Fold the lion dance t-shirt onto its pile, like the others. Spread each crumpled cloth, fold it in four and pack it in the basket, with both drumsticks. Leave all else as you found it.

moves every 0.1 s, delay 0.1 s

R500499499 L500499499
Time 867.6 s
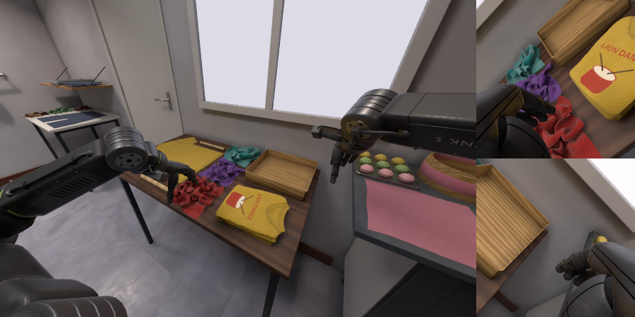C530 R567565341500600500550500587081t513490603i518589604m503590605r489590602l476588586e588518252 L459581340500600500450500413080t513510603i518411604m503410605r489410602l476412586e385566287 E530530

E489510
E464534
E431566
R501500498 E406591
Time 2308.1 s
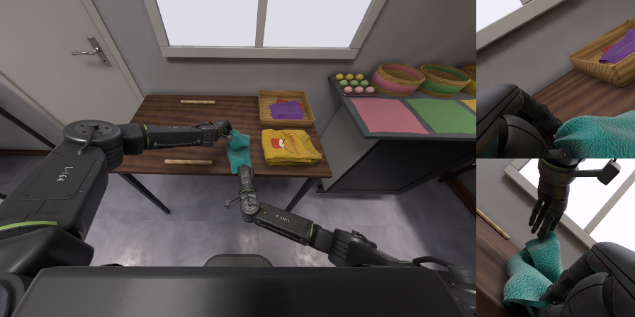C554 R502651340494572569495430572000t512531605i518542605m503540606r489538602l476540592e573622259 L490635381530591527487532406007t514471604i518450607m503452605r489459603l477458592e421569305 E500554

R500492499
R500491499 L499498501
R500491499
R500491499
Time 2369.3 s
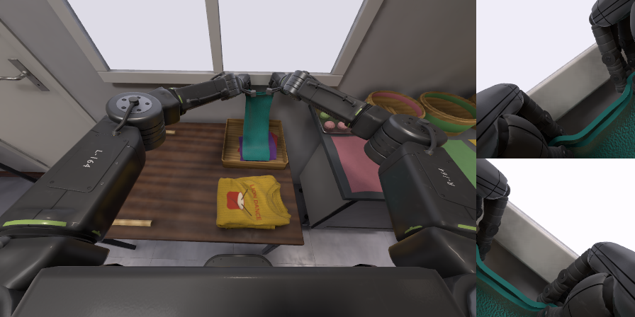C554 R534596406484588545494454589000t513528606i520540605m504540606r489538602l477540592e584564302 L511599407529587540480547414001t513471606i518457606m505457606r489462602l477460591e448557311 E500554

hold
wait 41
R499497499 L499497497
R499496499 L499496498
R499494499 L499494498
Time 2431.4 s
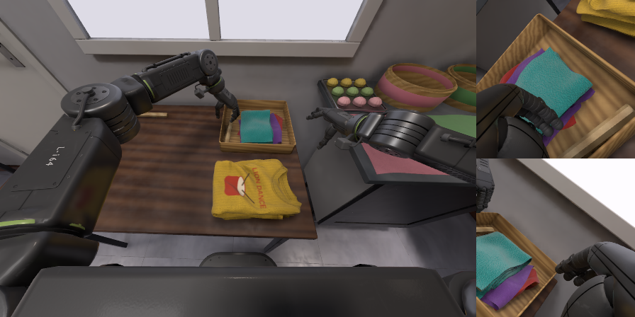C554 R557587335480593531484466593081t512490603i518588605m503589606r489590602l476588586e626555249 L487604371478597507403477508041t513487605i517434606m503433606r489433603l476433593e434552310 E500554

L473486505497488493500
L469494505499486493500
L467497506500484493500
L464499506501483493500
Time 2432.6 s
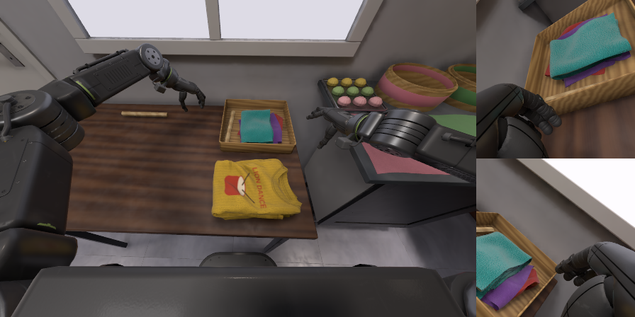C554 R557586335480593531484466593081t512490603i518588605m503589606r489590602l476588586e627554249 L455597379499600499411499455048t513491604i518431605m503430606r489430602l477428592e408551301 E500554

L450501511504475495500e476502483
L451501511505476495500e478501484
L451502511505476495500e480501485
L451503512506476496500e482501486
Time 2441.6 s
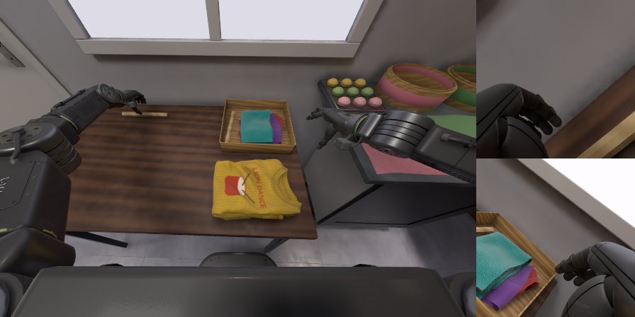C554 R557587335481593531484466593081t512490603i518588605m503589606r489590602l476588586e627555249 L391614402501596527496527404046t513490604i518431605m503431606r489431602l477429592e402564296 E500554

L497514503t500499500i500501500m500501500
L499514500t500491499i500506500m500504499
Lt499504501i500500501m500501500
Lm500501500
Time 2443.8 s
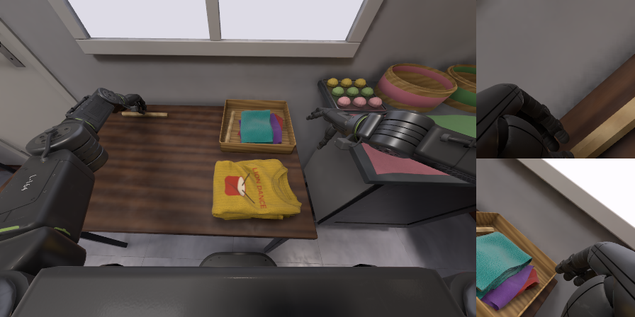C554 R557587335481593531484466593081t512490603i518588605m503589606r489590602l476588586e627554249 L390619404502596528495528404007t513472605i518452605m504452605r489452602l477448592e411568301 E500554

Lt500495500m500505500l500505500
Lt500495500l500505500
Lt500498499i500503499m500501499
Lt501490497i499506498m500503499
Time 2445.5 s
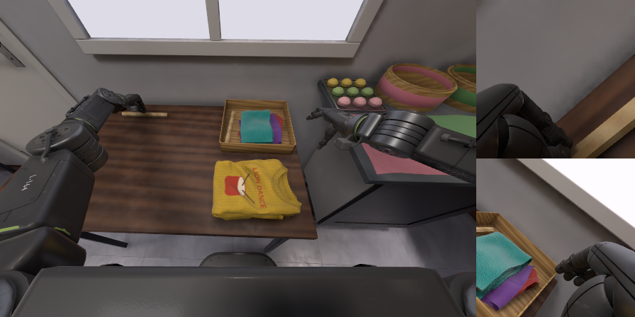C554 R557587335481593531484466593081t512490603i518588605m503589606r489590602l476588586e627554249 L390619404502596528495528404000t512466604i518460605m503459605r489458602l477456592e411568301 E500554

Lt500518501i501478502m500483501r500484500l499482501
Lt501519500i501477500m500482500r500481500l500482500
Li499485499r501486500l501489499
Li499492499m500491500r500491500l501494499
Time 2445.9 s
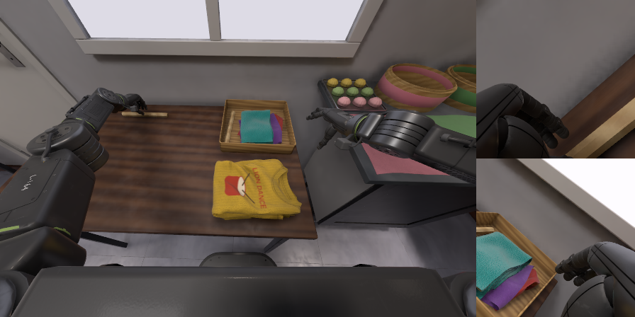C554 R557587335481593531484466593081t512490603i518588605m503589606r489590602l476588586e627554249 L389619404502596528495528404024t512480605i519442607m503444606r489443602l476440593e411568301 E500554

Lt500502500i499498499l501496499
Lr500498500
Ll500499500
hold
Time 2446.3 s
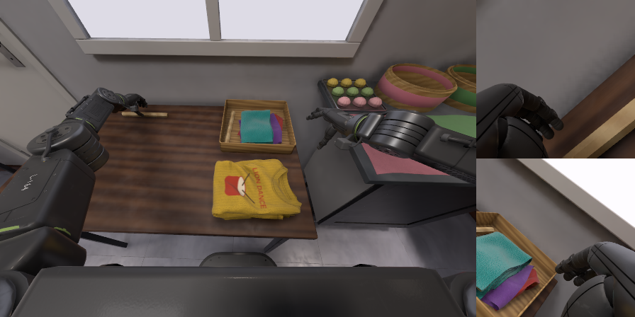C554 R557587335481593531484466593081t512490603i518588605m503589606r489590602l476588586e627554249 L390619404502596528495528404038t512486604i518436605m503436606r490435602l477433592e411568301 E500554

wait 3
R500500499 L501500498
R500501499 L501501498e502502501
R500502499 L501502498e502503501
R500504499 L501503498e501504501
R500504499 L501503497e500505502
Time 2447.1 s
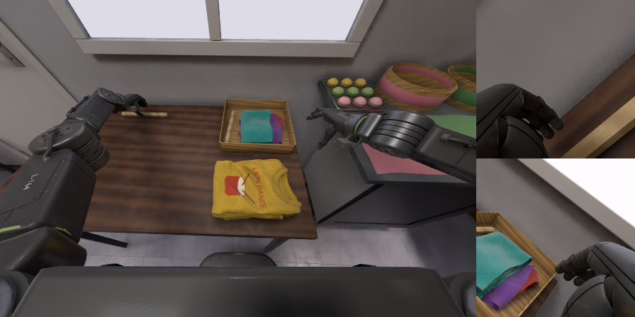C554 R557587335481593531484466593081t512490603i518588605m503589606r489590602l476588586e627555249 L390619404502596528495528404038t512486604i518436605m503436606r490435602l477433592e411568301 E500554

R500505499e500507501 L500504497e501506501
R500505499e500509502 L501505497e501507501
R500506499e500509502 L500506498e501507501
R500506499e500508502 L501505498e500507502
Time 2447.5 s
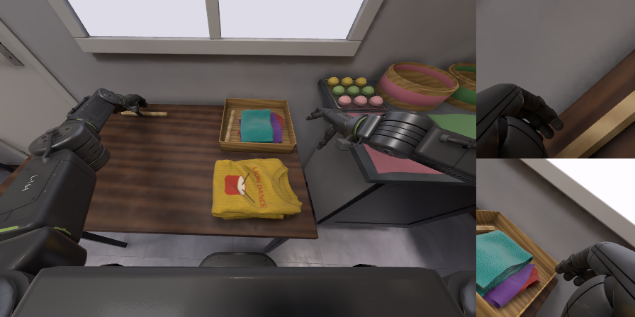C554 R557587335481593531484466593081t512490603i518588605m503589606r489590602l476588586e627555249 L390619404502596528495528404038t512486604i518435605m503436606r490435602l477433592e411569301 E500554

R500506499e500507502 L500505498e501507501
R500505499e500506501 L500504498500500500500e501506501
R500505499e500506501 L500504497e500506502
R500504499 L501503498e500505502
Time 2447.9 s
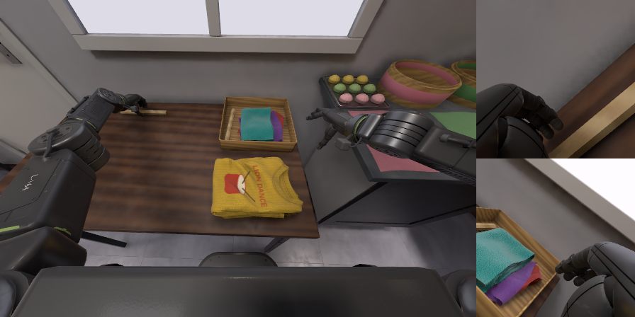C554 R557587335481593531484466593081t512490603i518588605m503589606r489590602l476588586e627555249 L390619404502596528495528404038t512486604i518435605m503436606r490435602l477433592e411568301 E500554

R500503499 L501502498e501504501
L501502498e501503501
Le502502501
hold
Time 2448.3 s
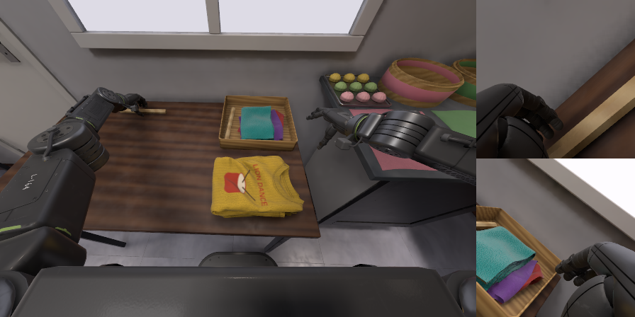C554 R557587335481593531484466593081t512490603i518588605m503589606r489590602l476588586e627555249 L390619404502596528495528404038t512486604i518435605m503436606r490435602l477433592e411568301 E500554

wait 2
Lm500501500r500501500l500499500
Lt500495500i500505500m500506500r500505500l500504500
Ll500504500
Li500505500m500506500r500505500
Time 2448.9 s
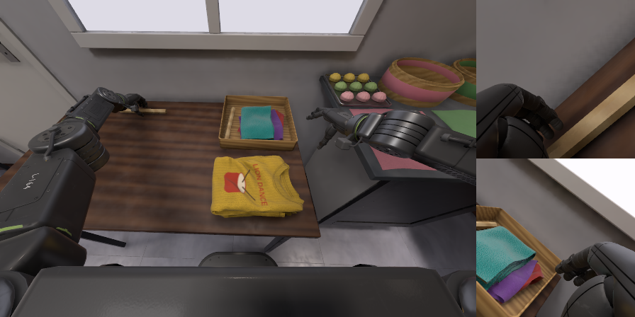C554 R557587335481593531484466593081t512490603i518588605m503589606r489590602l476588586e627555249 L390619404502596528495528404036t512485604i518436605m503437606r490436602l477434592e411568301 E500554

Lt500496500i500505500m500506500r500506500l500504500
Li500505500m500506500r500506500l500504500
Lt500497500i500505500m500506500r500506500l500504500
Lt500496500i500505500r500506500l500505500
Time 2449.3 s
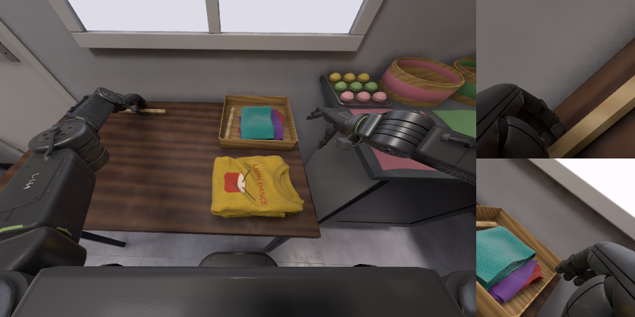C554 R557587335481593531484466593081t512490603i518588605m503589606r489590602l476588586e627555249 L390619404502596528495528404024t513480604i518442605m503444606r490443602l477439592e411568301 E500554

Lt500496500i500505500m500500499r500506500l500505500
Lt500501500i500505500r500506500l500505500
Lt500499500i500502500m500501500r500502500l500506500
Lt501489497i500504498m500504499r500503499l500507500
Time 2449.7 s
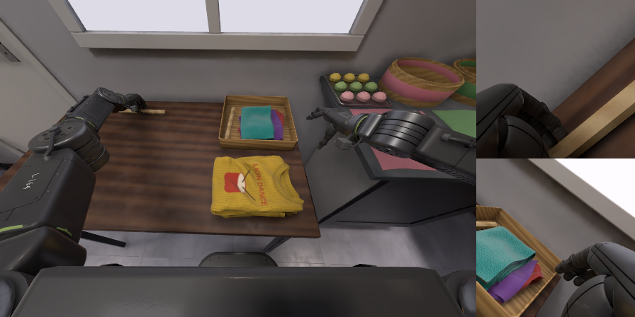C554 R557587335481593531484466593081t512490603i518588605m503589606r489590602l476588586e627555249 L390619404502596528495528404018t513478605i518448606m503447605r489450603l477445592e411568301 E500554

Lt502479494i500508497m500506498r500503499
Lt502475491i499511495m501507497r500504498
Li499511496r501505498
Li499512496m501507498l500501500
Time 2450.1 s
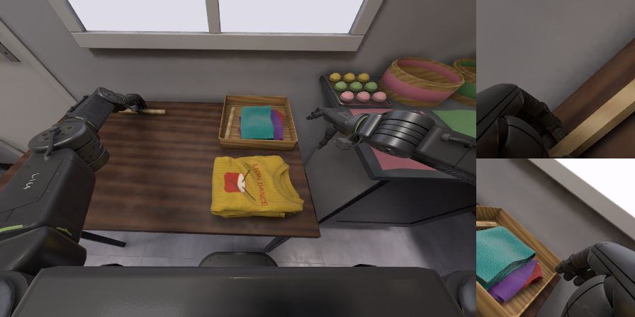C554 R557587335481593531484466593081t512490603i518588605m503589606r489590602l476588586e627555249 L390619404502596528495528404014t513476604i518449605m503449605r489450603l477452592e411568301 E500554

hold
hold
hold
hold
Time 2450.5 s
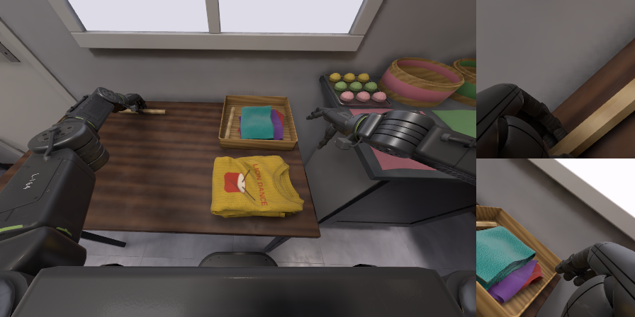C554 R557587335481593531484466593081t512490603i518588605m503589606r489590602l476588586e627555249 L390619404502596528495528404013t513475604i517450605m504449605r490450603l477453592e411568301 E500554

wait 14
Lm500508496
hold
hold
hold
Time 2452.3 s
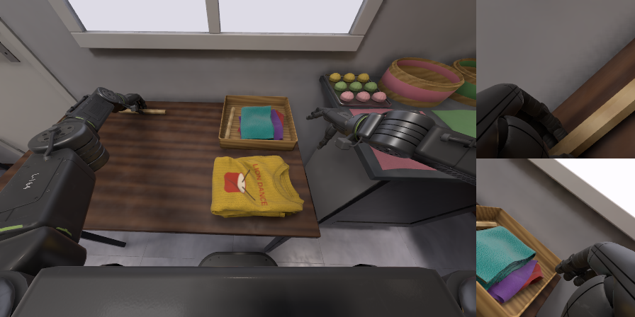C554 R557587335481593531484466593081t512490603i518588605m503589606r489590602l476588586e627555249 L390619404502596528495528404013t513475604i517450605m504449605r490450603l477453592e411568301 E500554

hold
hold
hold
hold
hold
hold
hold
hold
hold
hold
hold
hold
hold
hold
hold
hold
hold
hold
Lt502478492m500507497r500506498
hold
hold
hold
hold
hold
hold
hold
hold
hold
hold
hold
hold
hold
hold
hold
hold
Lr501507497
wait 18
L500491497
L501482495
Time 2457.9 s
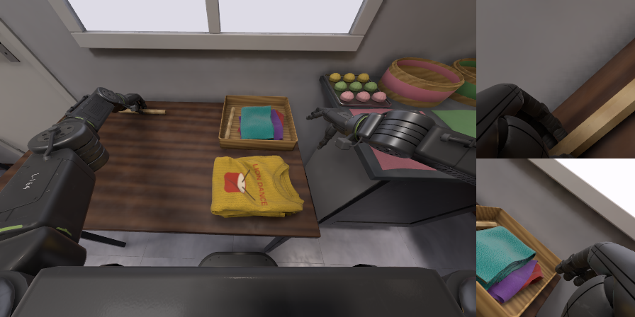C554 R557587335481593531484466593081t512490603i518588605m503589606r489590602l476588586e627555249 L390619404502596528495528404013t513476604i517450605m503450605r489451603l477453592e411568301 E500554

L502474493499501500500m500506498
L504472491499502500500t502486495i500508497m500505499r500500501l500502500
L507473490499503500500t502492497i500507497m500503500r500498501l500503500
L510476490499504500500t500509504i500497501m500498502r500498502
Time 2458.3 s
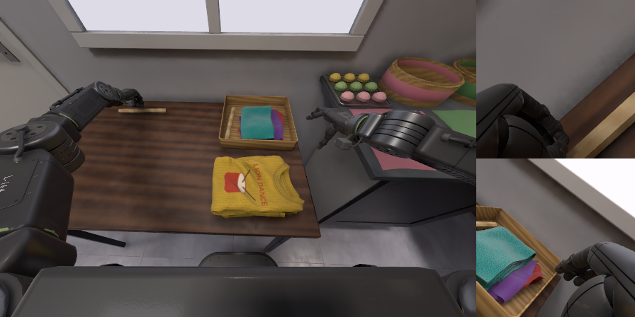C554 R557587335481593531484466593081t512490603i518588605m503589606r489590602l476588586e627555249 L390612402502596527494527404000t513461600i517455604m503456603r490456601l477454592e403563297 E500554

L511481490499505500500t499505504i500500502m500501502r500502501
Lm500502502
Lt500499502i500504501l500501500
Lt500496501i500505500m500502500
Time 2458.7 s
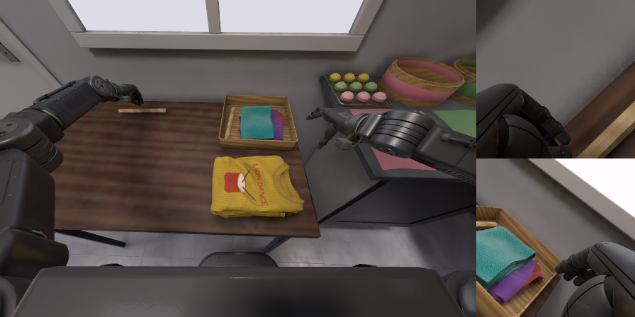C554 R557587335481593531484466593081t512490603i518588605m503589606r489590602l476588586e627555249 L393606400502596526490527404000t512467604i518454606m503457606r490457602l477456592e397559294 E500554

Lt501492498i500506498m500503499
Lt502485494i499509497m500504498
Lt501492497i500505498m500502499
Lt501497499i500504499m500500499
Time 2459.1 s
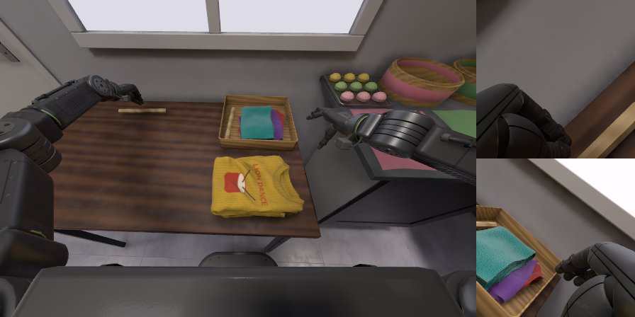C554 R557587335481593531484466593081t512490603i518588605m503589606r489590602l476588586e627555249 L393606400503596526489526404000t512463604i518456606m503459605r490458602l477456592e397558293 E500554

Lt501499500i500503499
hold
Lm500501500
hold
hold
Lt500497499i500501500
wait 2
Lt501496499i499502499
Li499503499
